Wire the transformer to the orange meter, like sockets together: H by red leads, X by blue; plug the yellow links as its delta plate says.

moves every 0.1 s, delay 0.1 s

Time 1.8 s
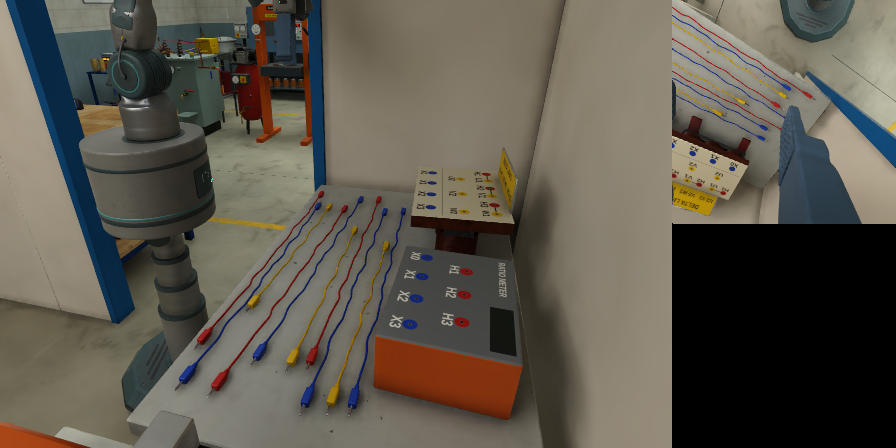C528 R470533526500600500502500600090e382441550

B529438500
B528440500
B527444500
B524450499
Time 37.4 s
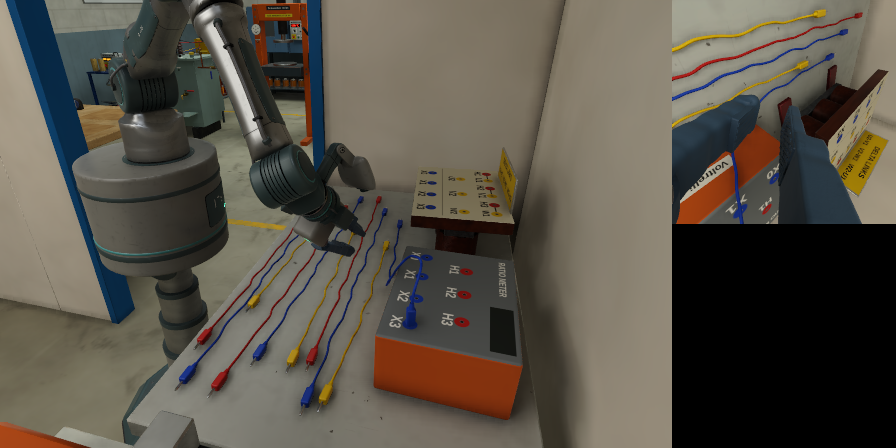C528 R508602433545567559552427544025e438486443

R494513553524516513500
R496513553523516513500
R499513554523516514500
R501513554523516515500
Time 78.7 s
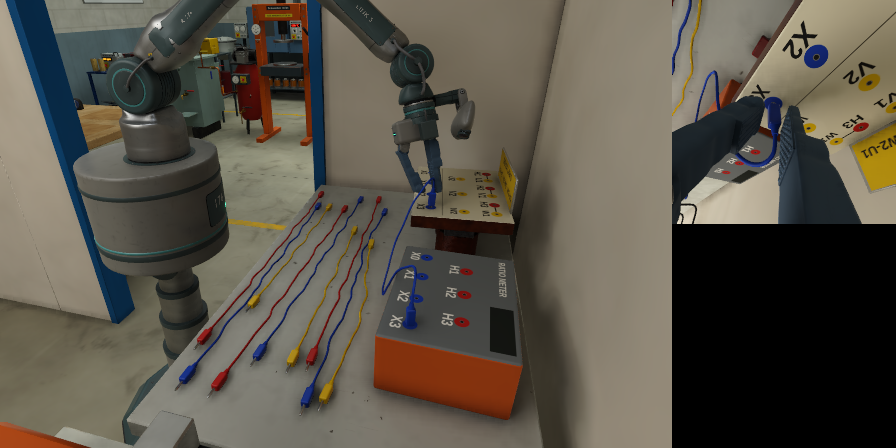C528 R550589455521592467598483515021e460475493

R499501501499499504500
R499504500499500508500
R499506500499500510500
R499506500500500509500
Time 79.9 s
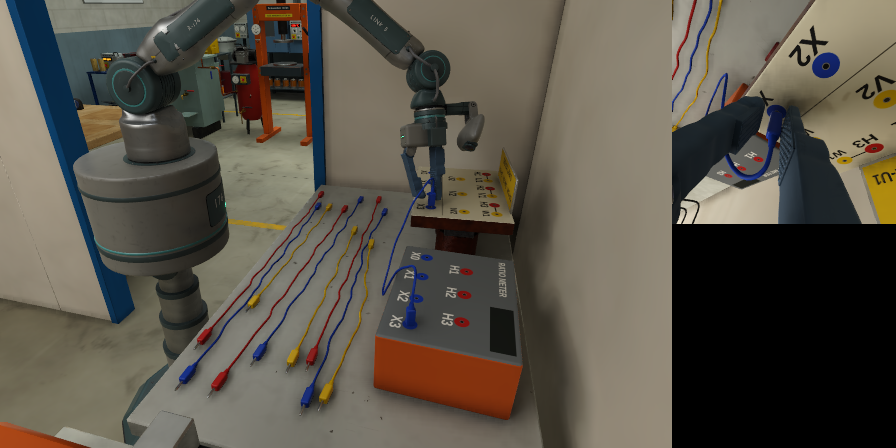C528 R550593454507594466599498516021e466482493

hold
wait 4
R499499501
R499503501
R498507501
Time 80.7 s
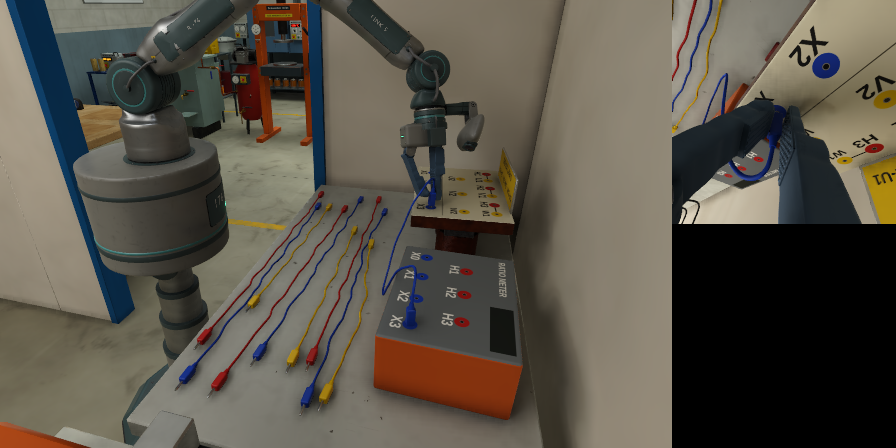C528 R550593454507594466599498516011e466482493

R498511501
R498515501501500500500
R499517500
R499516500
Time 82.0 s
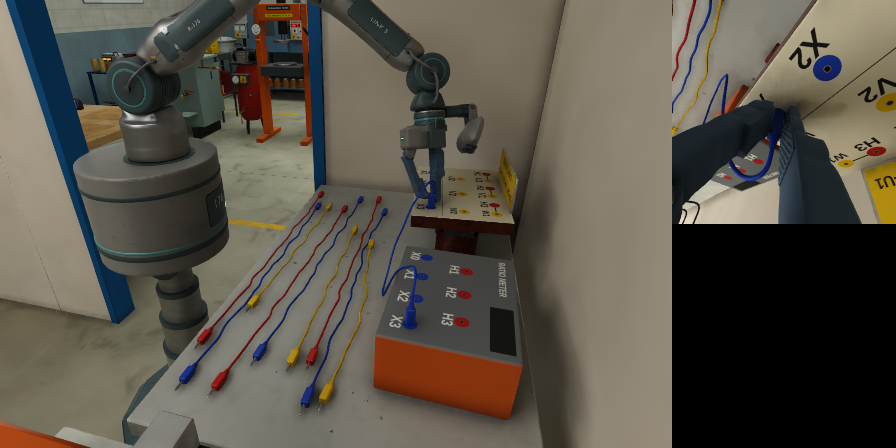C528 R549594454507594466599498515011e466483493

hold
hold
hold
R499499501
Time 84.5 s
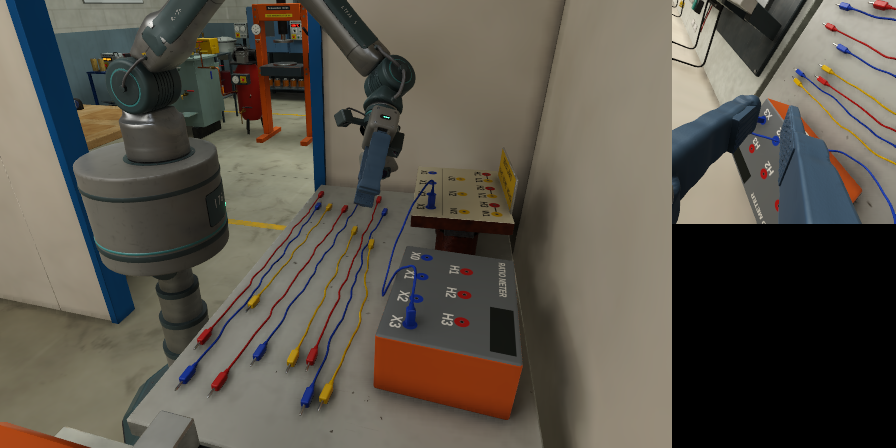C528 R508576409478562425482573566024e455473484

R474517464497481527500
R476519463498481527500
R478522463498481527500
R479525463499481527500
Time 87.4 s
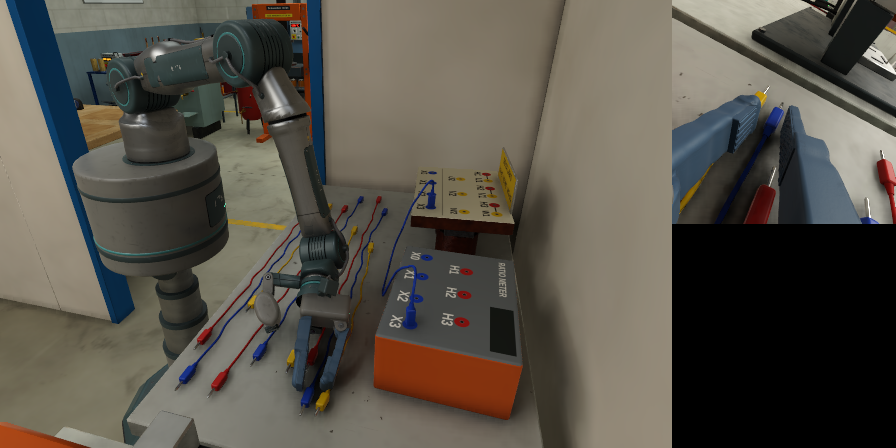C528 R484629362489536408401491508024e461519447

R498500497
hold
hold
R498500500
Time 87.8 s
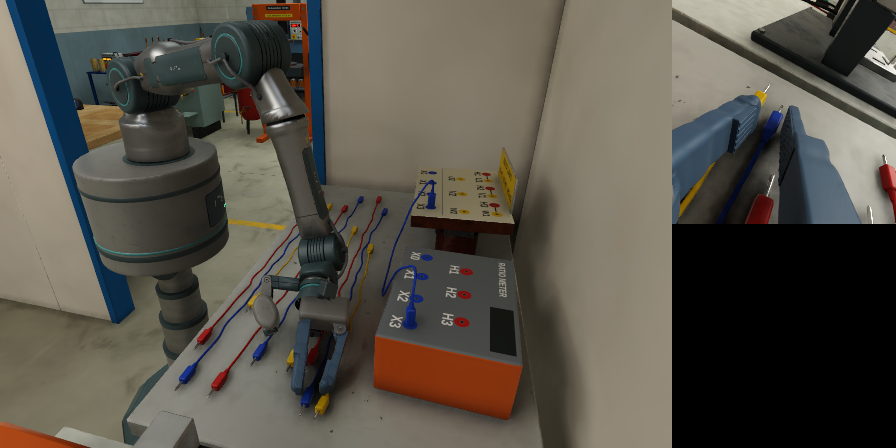C528 R484630360489536407401491508024e461520446

hold
R498500500500500501476
hold
hold
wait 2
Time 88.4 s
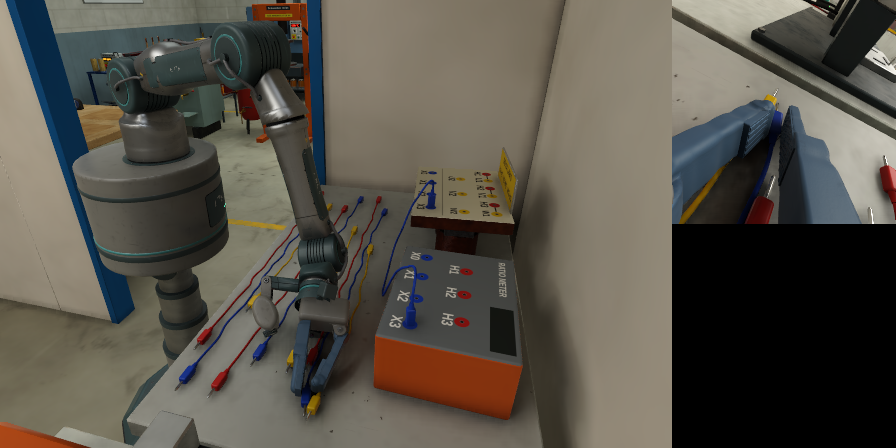C528 R484630360489536408401490508011e461520446

hold
R499492502501504499500
R498485502502508498500
R499476503503512496500
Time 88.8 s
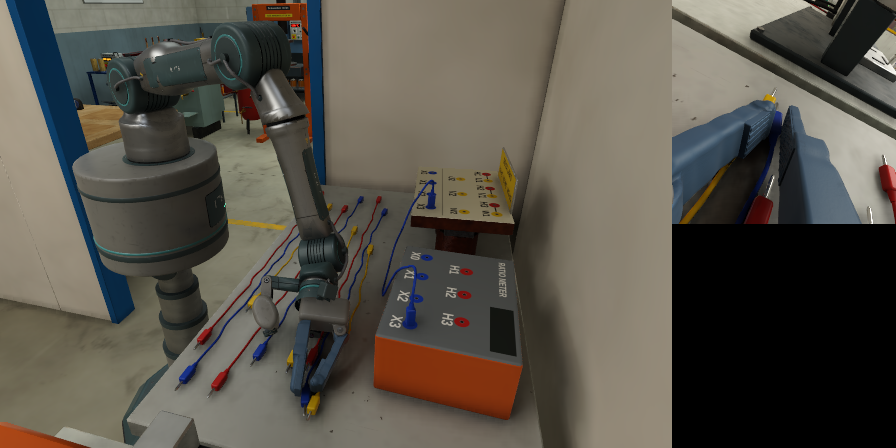C528 R484629360487537408401490510011e461520446

R499471504504517495500
R500468508507521493500
R502469513509524491500
R504470517510525489500
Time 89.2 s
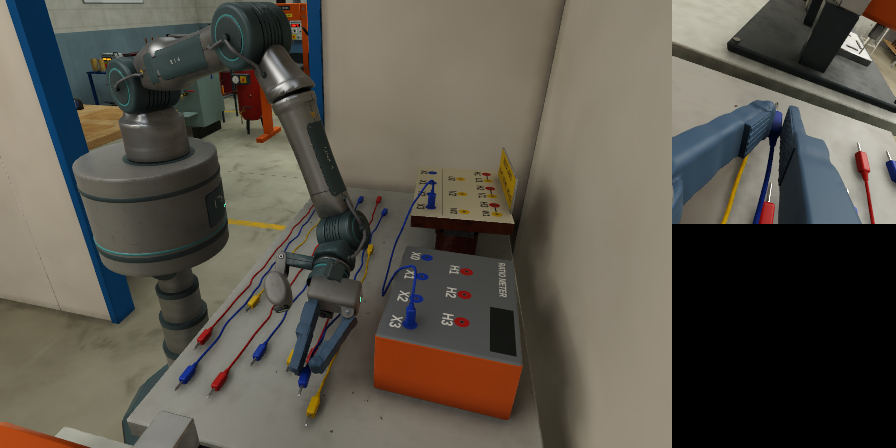C528 R484619362470544415405496531010e461511450

R506473519511525488500
R510476519512524486500
R514478518512524484500
R517479516513523482500
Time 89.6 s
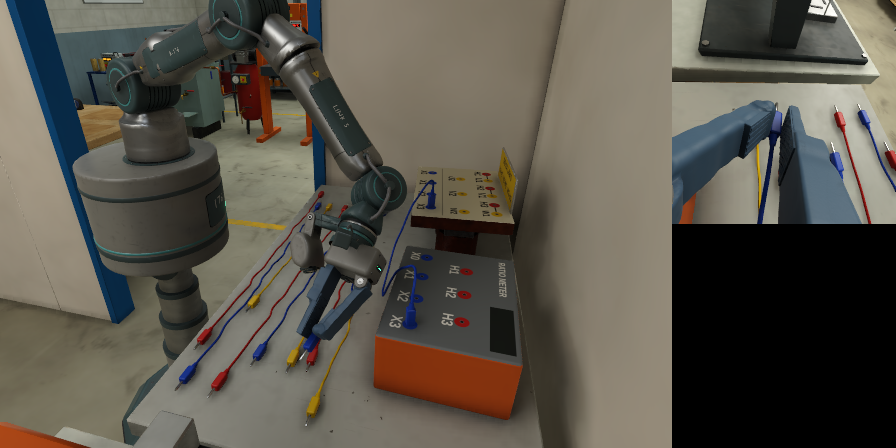C528 R487608369454563437421504562010e460504453

R519479515513522481500
R521480514513522479500
R522481514513521478500
R524481514513520477500
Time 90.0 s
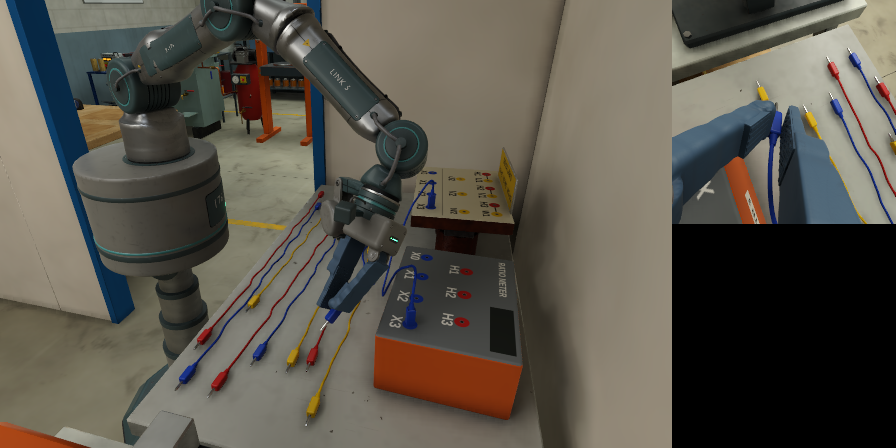C528 R495601375458584464447509584010e457501451

R525481514512519476500
R526482515511518474500
R528483516510517473500
R530486517510517473500
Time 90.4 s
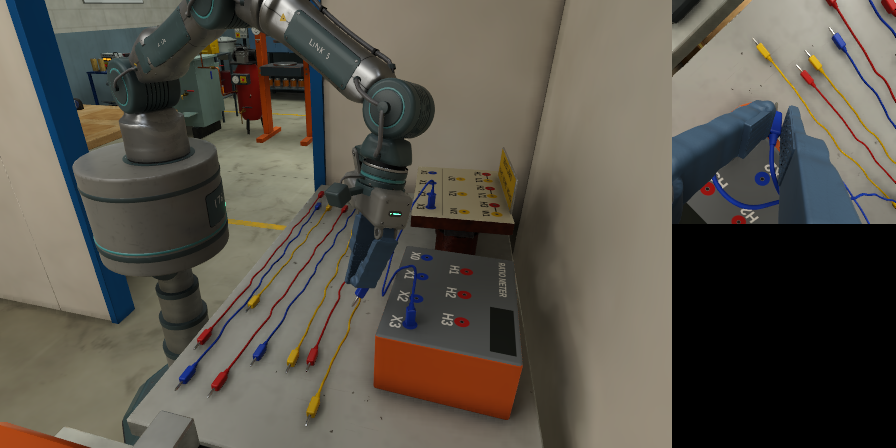C528 R505594380479597485470508595010e451495449

R533491517510516474500
R530500515508513477500
R524508511506510481500
R516512507504508486500
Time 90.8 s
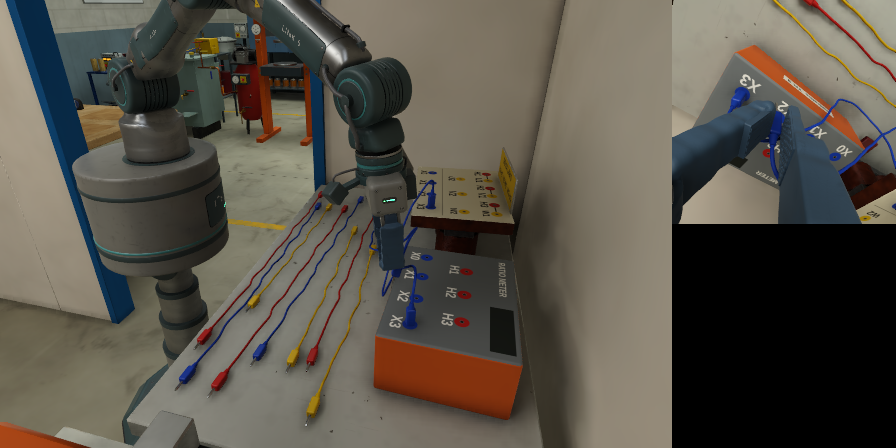C528 R520590387517598500496501600010e446489448

R509512504502506489500
R504510503501504493500
R501506502501502496500
R500502501501501498500
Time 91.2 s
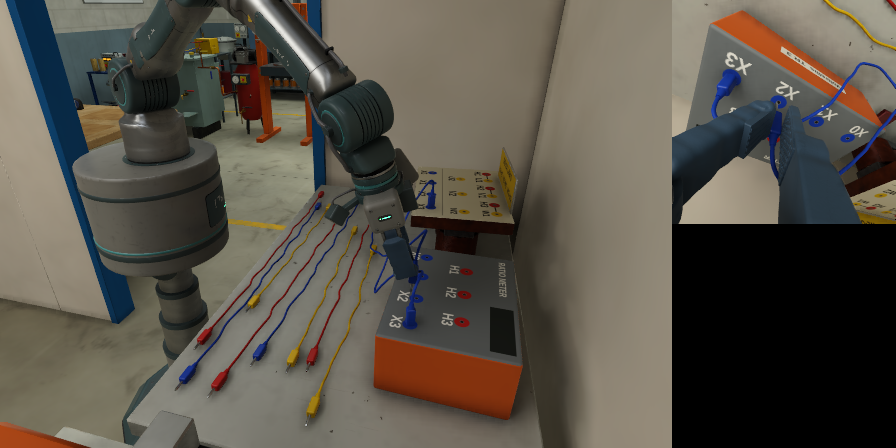C528 R526595389533594501505497600010e445488448

hold
hold
hold
R502503502502500500500
R504506503505500500500
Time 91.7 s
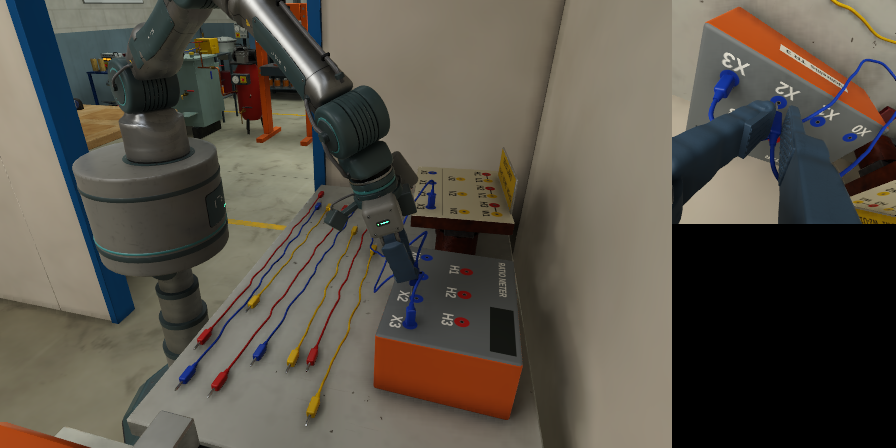C528 R526596388535594502506496600010e445489447

R505507502
R504505502502500500500
R502504502
R500504502
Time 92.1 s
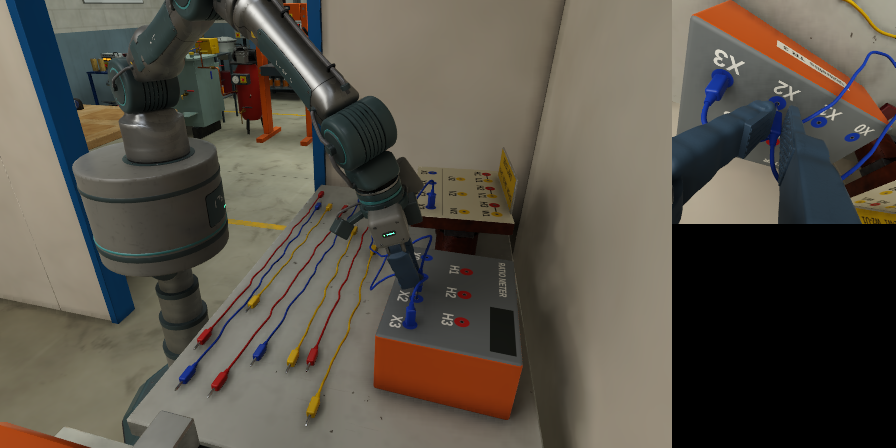C528 R528599389535594507506491599010e447493445

R499505501
R498506501
hold
R499504501
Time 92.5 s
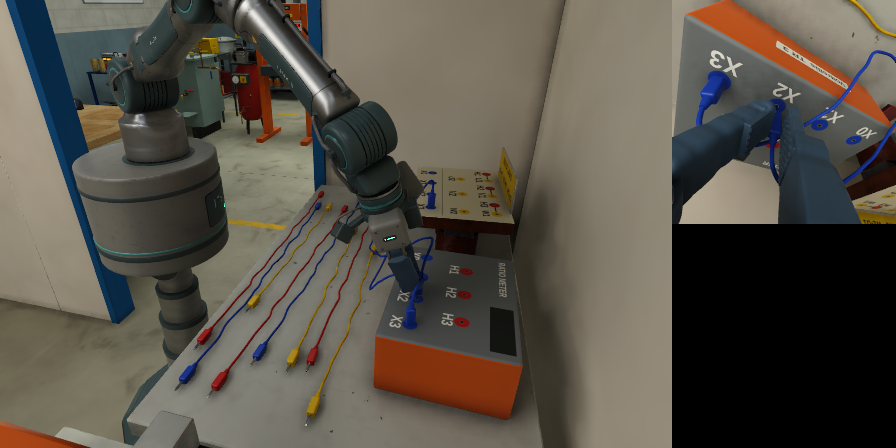C528 R528601389535593507506491599011e447495445

hold
hold
R497504502
R496505502
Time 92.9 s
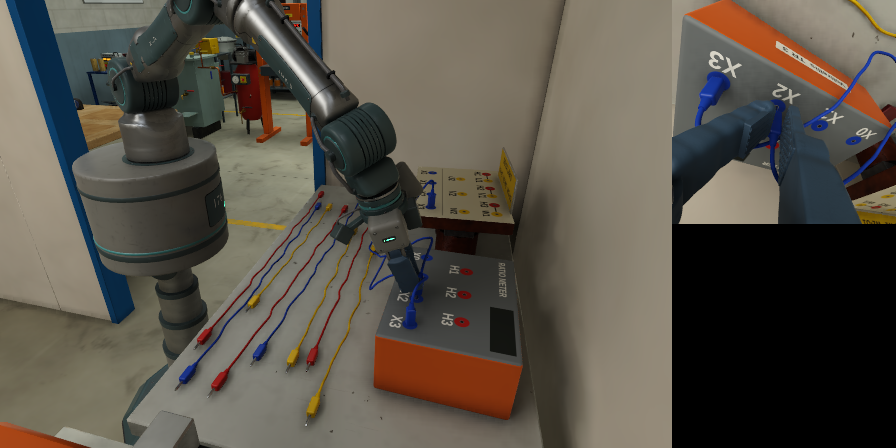C528 R528601389535593507506491599011e447495445

hold
hold
R498506502
R498510502
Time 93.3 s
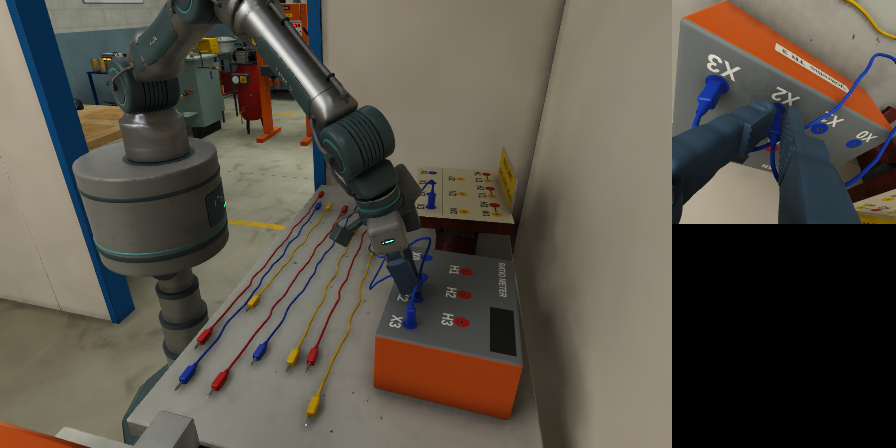C528 R528602389535593507506491599011e447495445

R498514502
R499516502
R499514502
R499515502
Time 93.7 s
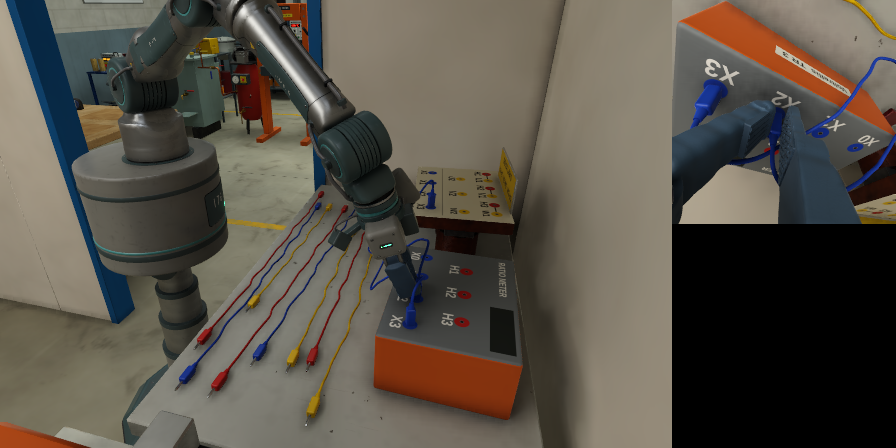C528 R528603389536593506505491599011e447496444

hold
R499514502
R499508502
R499503502
R499500502
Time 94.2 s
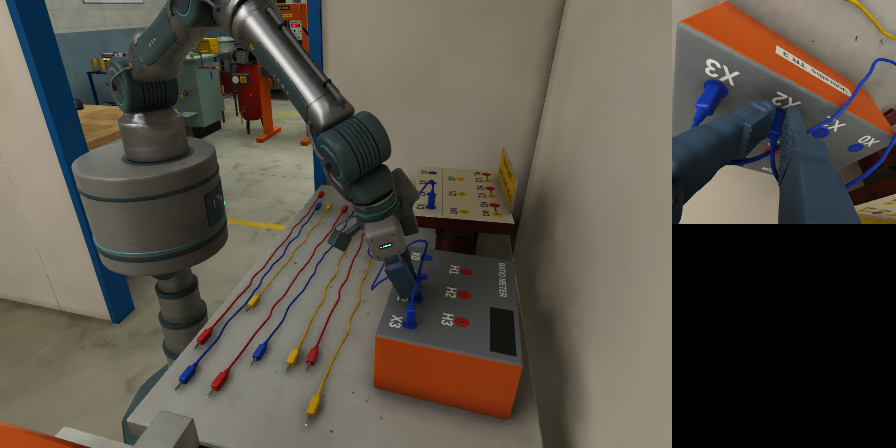C528 R528603389536593506505491599010e447496444

R499498502
hold
hold
R499498502500500500510
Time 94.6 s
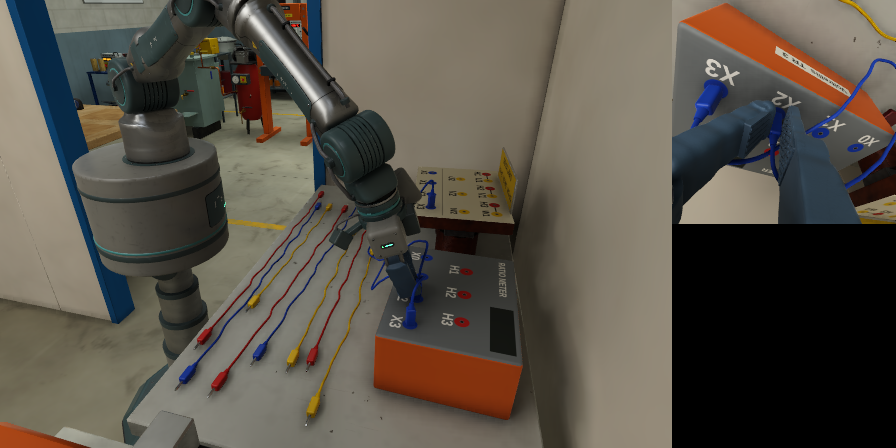C528 R528603389535594506506491599010e447495444

R499498502500500500508
hold
hold
R499498502
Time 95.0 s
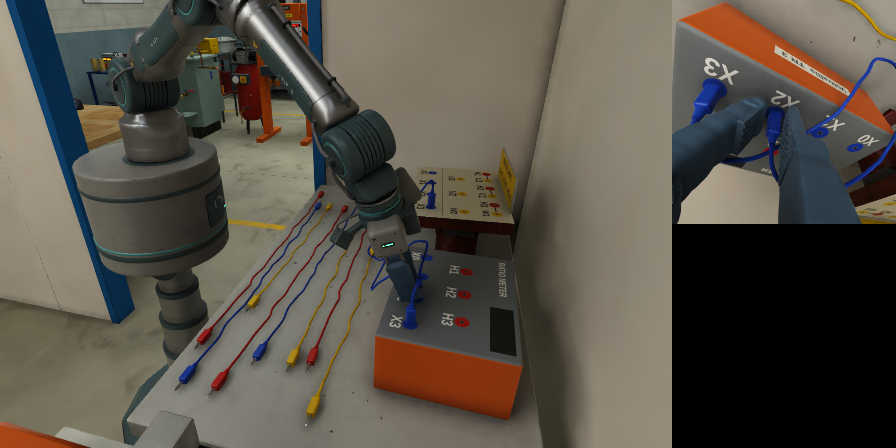C528 R528603389535594506506491599019e447495444

hold
R498495503501500500500
R496488503503501500500
R493482508505503500500
R491480516506505501500
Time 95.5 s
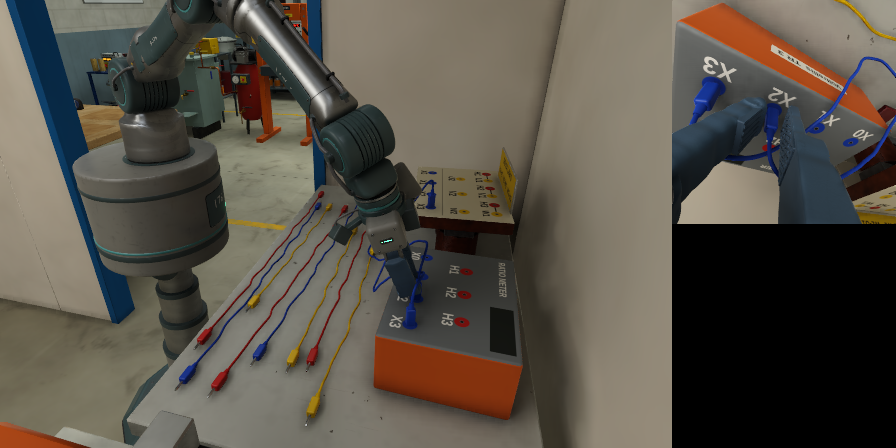C528 R527600390535593509507488599019e447494445

R488485530509507502500
R485493545514509503500
R483502555518511504500
R483509559520513505500
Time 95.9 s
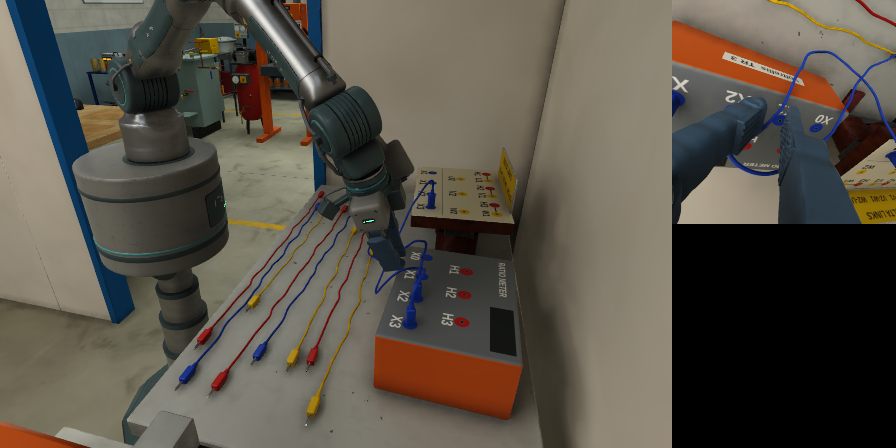C528 R522596404534592519518473595019e444486448

R484513559521514506500
R484515558522514508500
R484515557523514509500
R484515557523515511500
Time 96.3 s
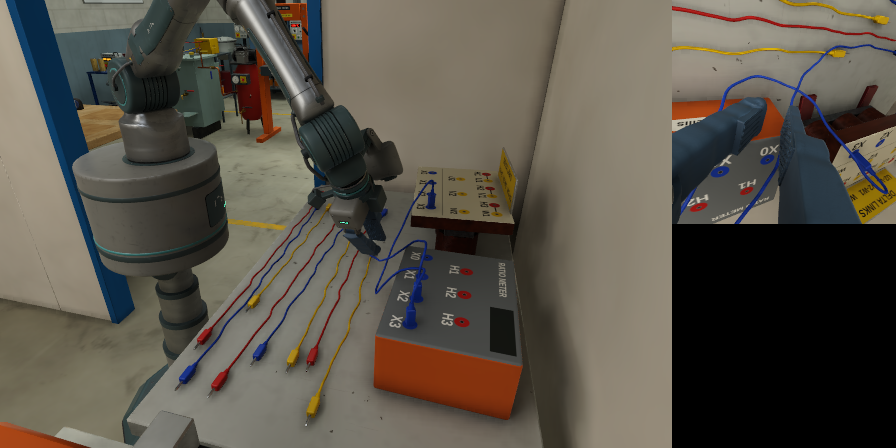C528 R517602427532586540539450577019e444483451

R485513556522515512500
R485512555522514513500
R485512555522514514500
R485512555522514515500
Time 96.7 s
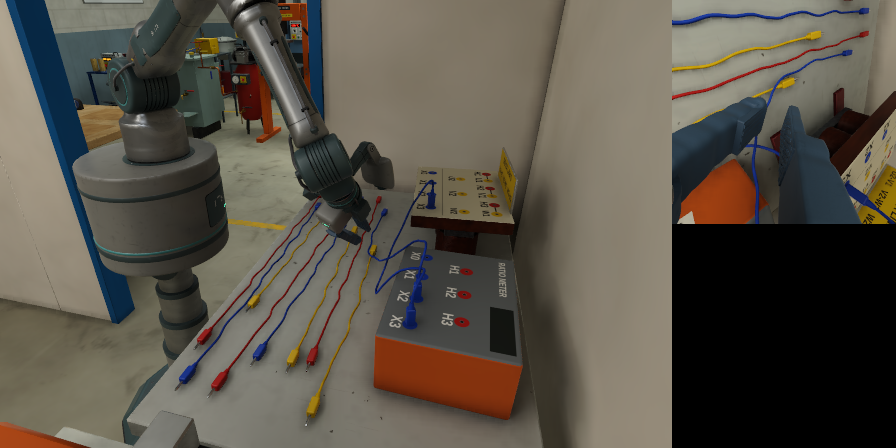C528 R511608450529575559562439548019e447485452

R486511555521514515500
R488510555520514516500
R489509556519513517500
R491509557519513517500
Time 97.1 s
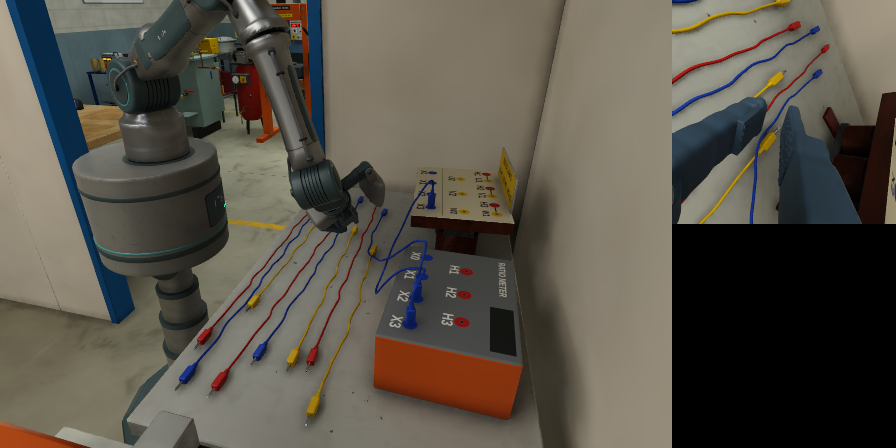C528 R507613473527562574582445516019e452490454

R495509558518512517500
R499508558518511517500
R507507557517510517500
R515506555515510517500
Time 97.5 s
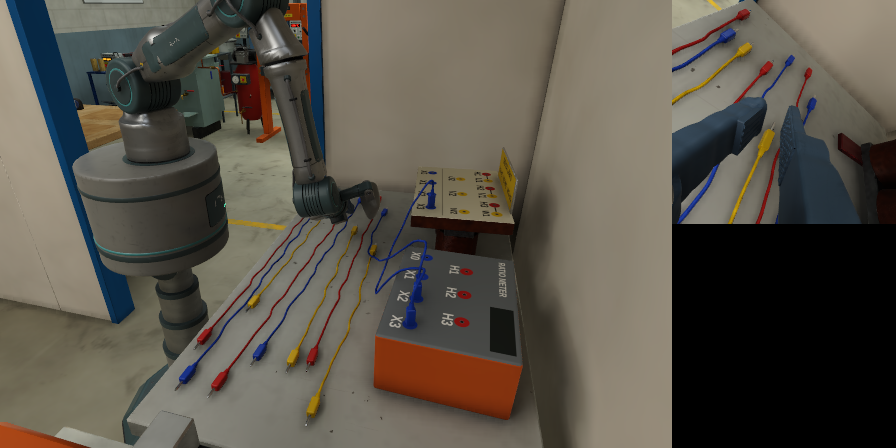C528 R506617496527547584594466489019e460497459

R526505551513509516500
R536505546512509514500
R540505537510507511500
R539507526506504506500
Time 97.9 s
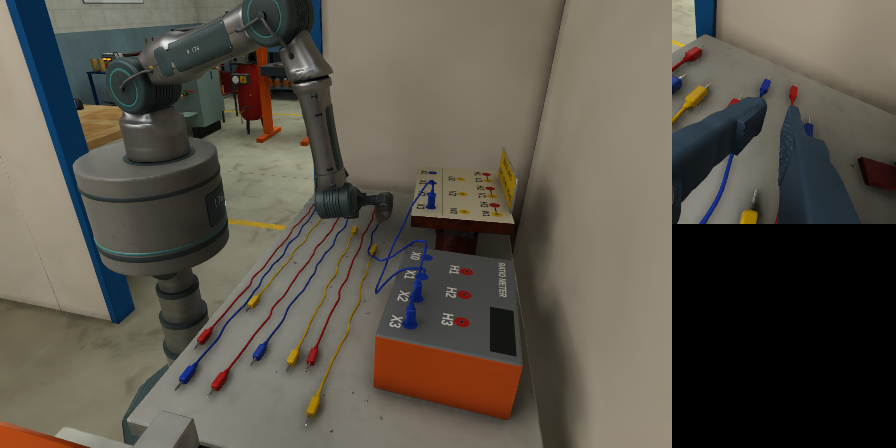C528 R518620517528537589596492473019e471505470

R531508515502502502500
R522509507
R513508502
R507506500
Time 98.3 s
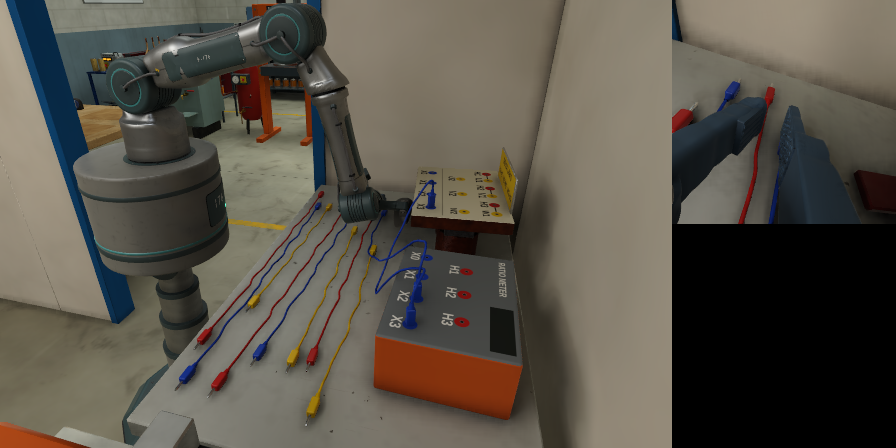C528 R530624522529534589595497470019e476513476

R503504500
hold
hold
hold
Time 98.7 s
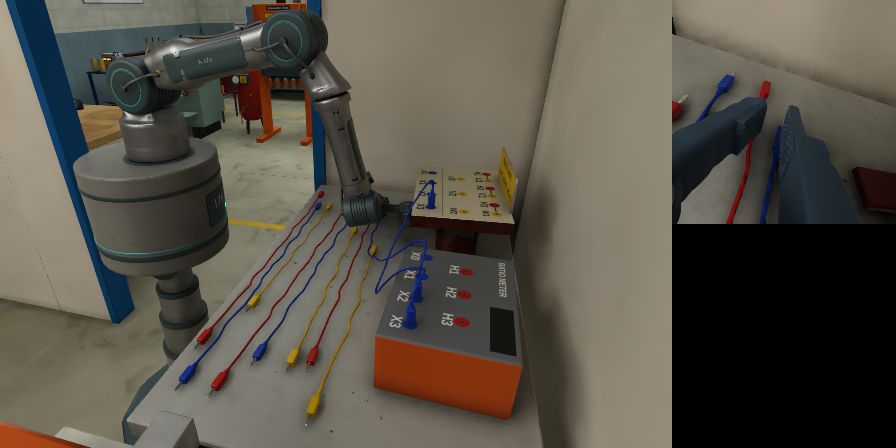C528 R532626522529534589595496470019e477516477

hold
hold
R500499500
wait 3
R500499498500501500497
R502499496500502500500
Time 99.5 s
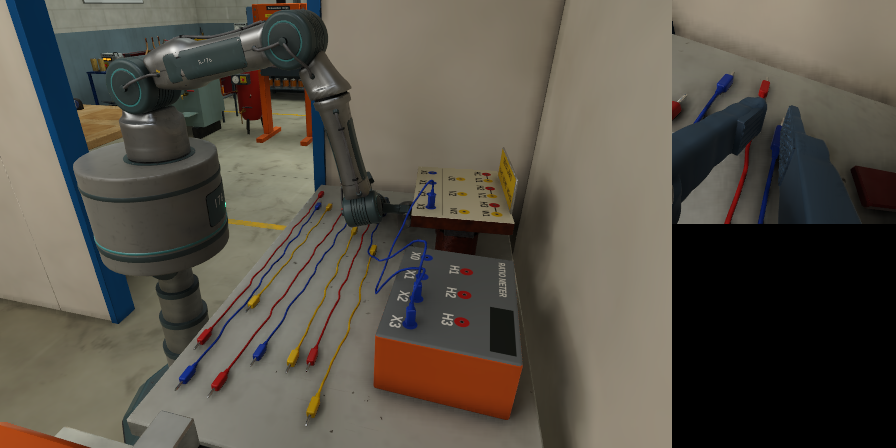C528 R532626522529534589595496470019e477516477

R503501495500503500500
R503503497
R502505500500502500500
R501505502500502500500
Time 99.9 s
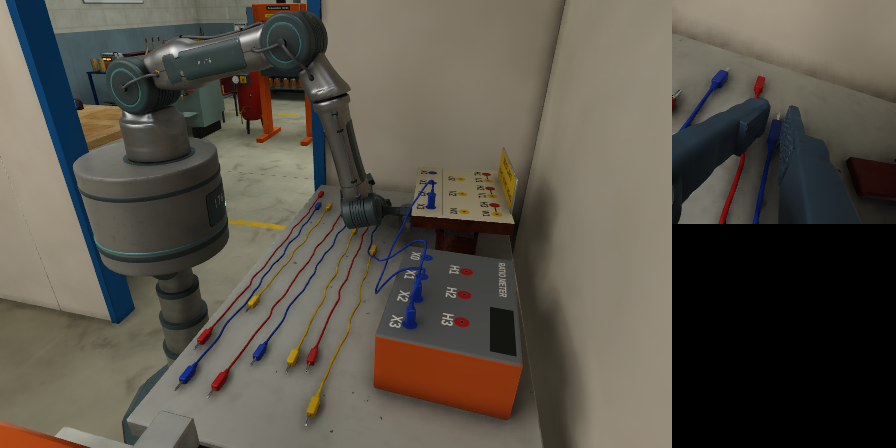C528 R533626520532534588594496467016e477517476

R500506503500502500500
R500506503
R501505504
R500502503
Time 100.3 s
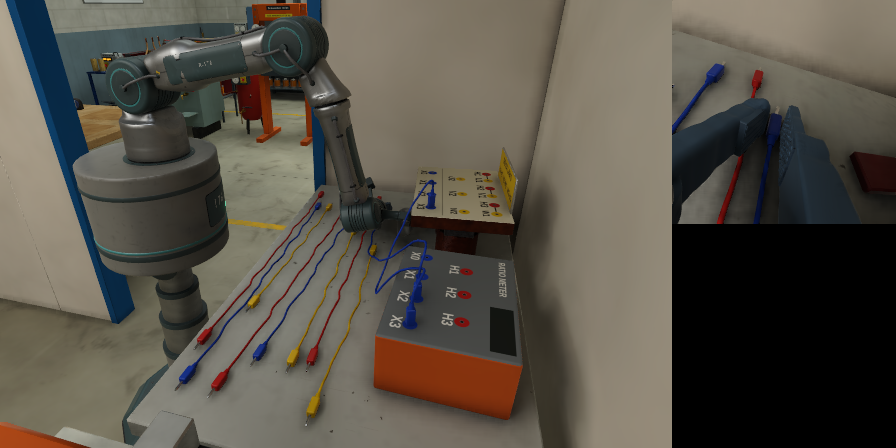C528 R534629520534534588594497465016e478519476

hold
hold
hold
R499500501
hold
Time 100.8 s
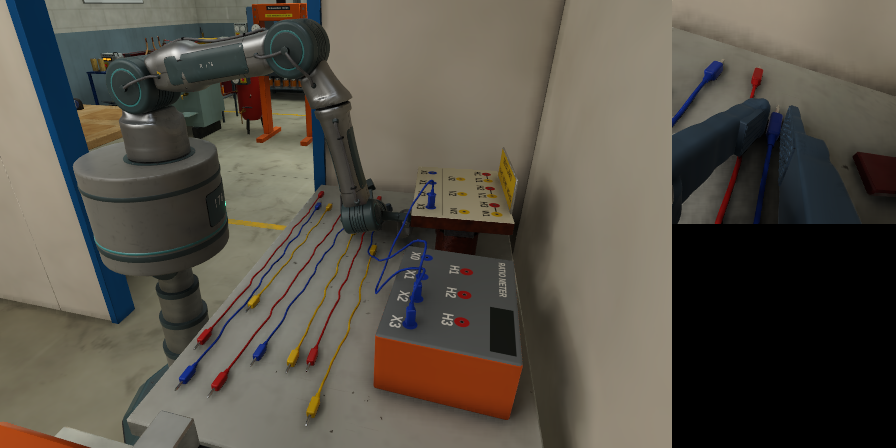C528 R534630521534534588594496465016e478520476

R499500501
hold
hold
R499500500
R499501500
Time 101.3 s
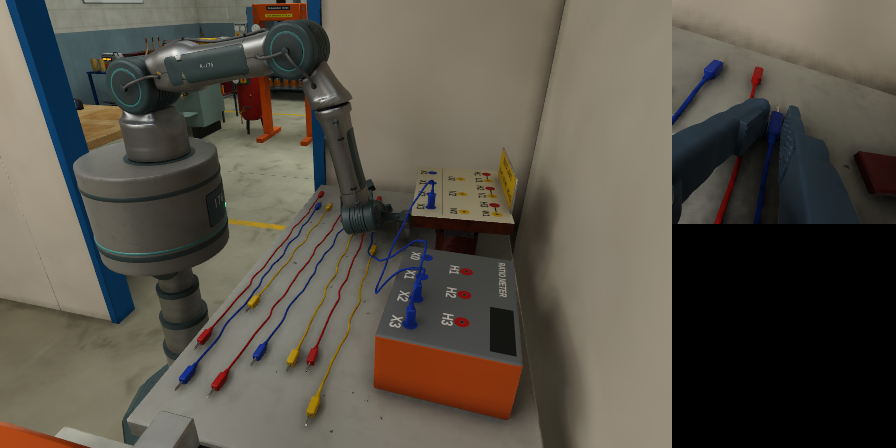C528 R534631521534534588594496465016e478521476

hold
R499500501
hold
hold
R499500502
R500500503
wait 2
R500500503500500500484
hold
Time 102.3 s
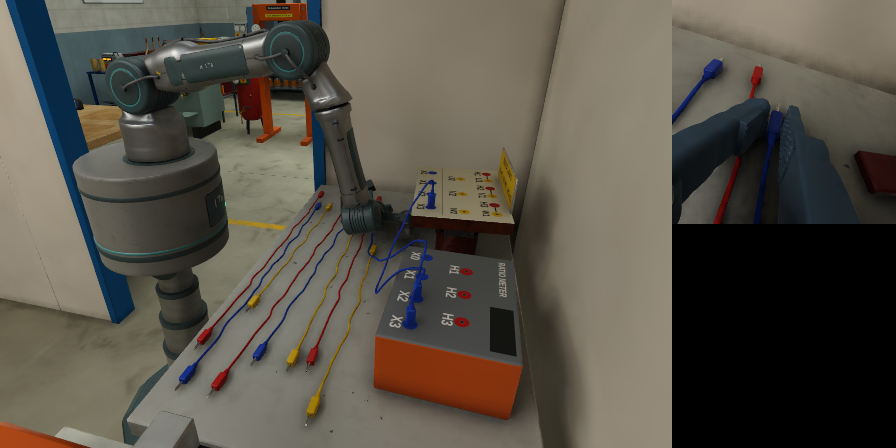C528 R534631521534534588594496465016e478521476

hold
hold
hold
hold
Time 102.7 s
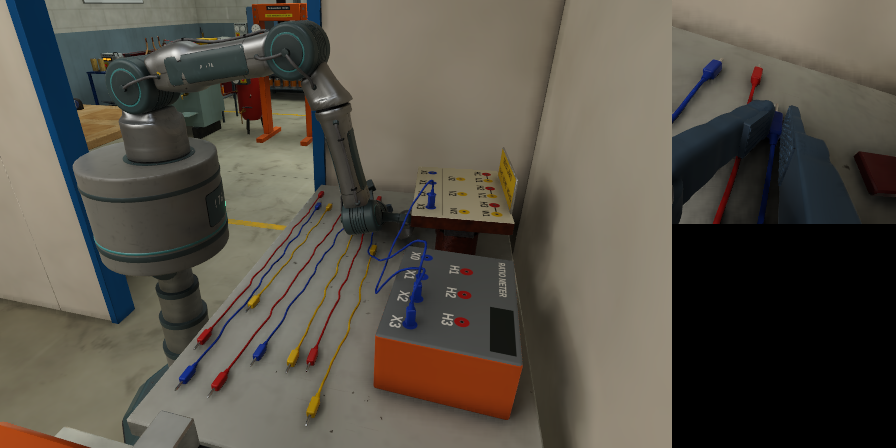C528 R534631521534534588594497465011e478521476

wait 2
R496494500
R491488498
R480482496
R468481496
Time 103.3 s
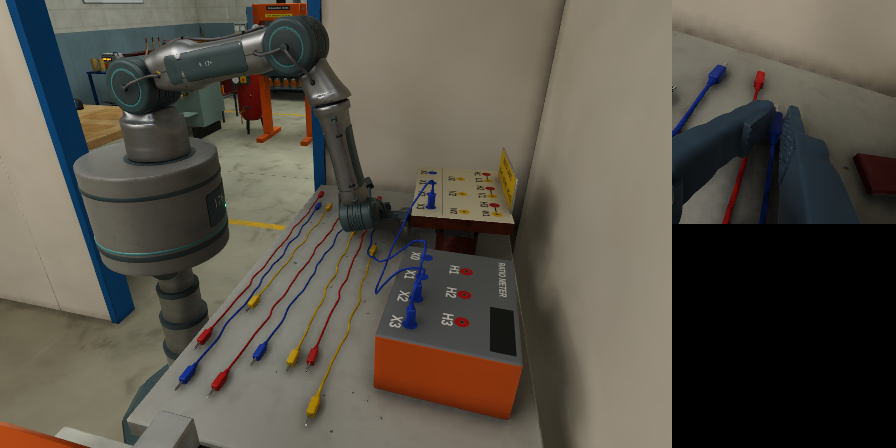C528 R532628521534534588594496465011e478519476

R453482499
R444482500500499500500
R452476496499497501500
R469469491498493503500
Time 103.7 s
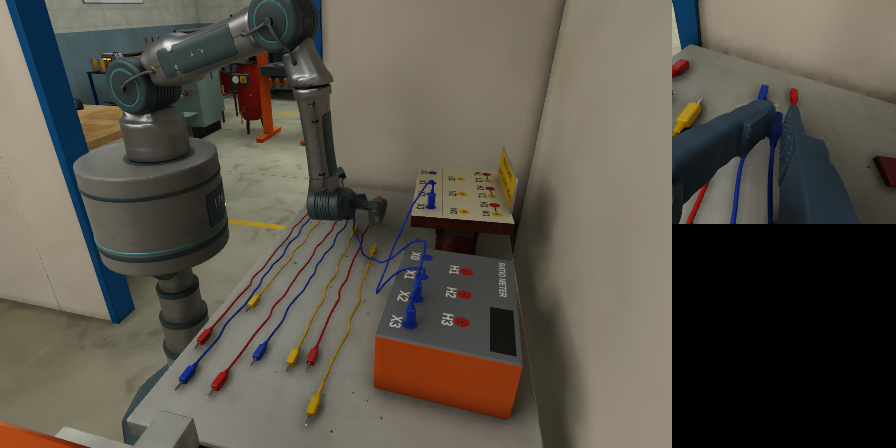C528 R513621520535535587593496464011e473508472

R489463486493486507500
R503460481489480510500
R514461478483478512500
R518465477479479512500
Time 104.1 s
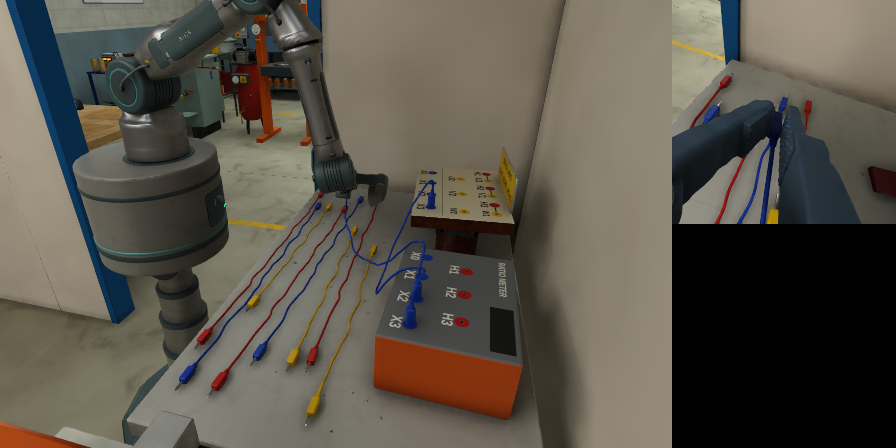C528 R509606513513547588599504484011e465492472

R521468477475481510500
R523470477472483507500
R524472477470485504500
R526474477468487502500
